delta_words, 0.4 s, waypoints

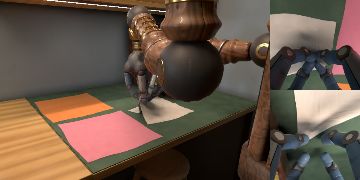R 79 298 1003, -23 97 7, -97 -23 11, 41, tips 0 -31 179, 30 0 179, 0 30 179, -30 0 179. L 46 252 762, 12 99 2, -12 4 -99, 5, tips 0 13 176, 10 1 174, 1 -11 174, -12 -2 175. Base. Camera 324, 1 28 96, 100 -3 0

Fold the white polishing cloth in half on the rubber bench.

R up 2 tipaway 0 close 1t500500500i500500500m500500500r500500500 L right 0 close 5t500496498i496498498m500504498r506501496 B500500500
